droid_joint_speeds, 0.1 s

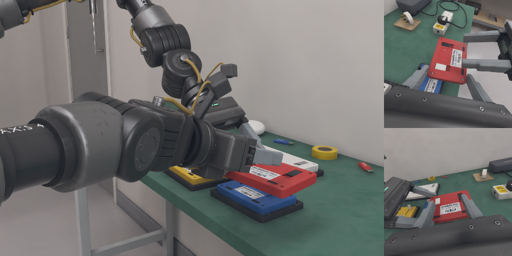R joints 77 -3 -89 74 -11 -27 -96, 652 242 134, 58 76 -30, 79 -61 0, 63. L joints -54 135 19 109 5 -7 -73, 626 302 101, 63 -44 -65, -60 -80 -4, 90. Torso joints 590. Camera 685 -364 323, -21 95 -24, 98 22 0

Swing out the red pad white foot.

[-0.08, -0.18, -0.04, -0.41, 0.16, 0.24, -0.08, 0.42, -0.01, 0.00, 0.00, -0.01, 0.01, 0.01, 0.00, 0.28, 0.000]
